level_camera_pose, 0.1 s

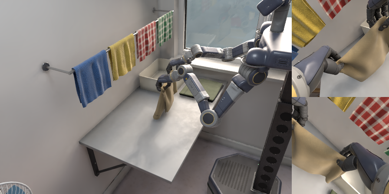R 129 796 1444, -24 97 3, -94 -24 25, 3, tips 17 44 121, 20 63 126, 4 60 125, -12 56 122, -28 57 109. L 58 796 1266, -18 97 14, 79 23 -56, 2, tips 16 -42 122, 17 -61 126, 4 -59 125, -12 -54 121, -28 -55 109. Base. Camera 1808, -4 56 83, 100 7 0
R532699611476597503406476525003t500500500i500500500m500500500r500500500l500500500 L514699566482597514579523444002t500500500i500500500m500500500r500500500l500500500 B500500500

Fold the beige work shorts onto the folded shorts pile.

R534695612475597504407475526000t502525486i500478492m500492496r500499500 L515695567479597515578525443000t504472485i502522491m500509496r500502499
